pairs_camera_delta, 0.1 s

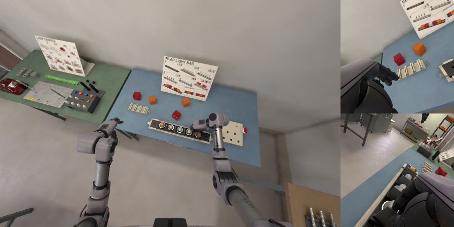R 182 128 835, -7 49 87, -99 -17 2, 0, tips 15 42 124, 21 54 125, 5 52 125, -12 43 55, -28 40 51. L -309 105 677, 0 41 91, 0 91 -41, 96, tips 15 12 123, 26 -105 124, 5 -106 125, -16 -106 122, -40 -102 103. Base. Head 0 66. Camera 892, 0 -41 -91

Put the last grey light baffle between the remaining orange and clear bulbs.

R: position x=-2 y=+5 z=+2 rotation rx=+3.7 ry=+0.9 rz=-0.4 thumb thumb_x=+3 thumb_y=+28 thumb_z=-14 index index_x=-1 index_y=-15 index_z=-7 middle middle_x=+0 middle_y=-17 middle_z=-10 ring ring_x=+0 ring_y=+0 ring_z=+0 little little_x=+0 little_y=-1 little_z=+1 | L: position x=+0 y=+0 z=+0 thumb thumb_x=+0 thumb_y=+0 thumb_z=+0 index index_x=+0 index_y=+0 index_z=+0 middle middle_x=+0 middle_y=+0 middle_z=+0 | base forward=+0 left=+0 turn_left=+0.0
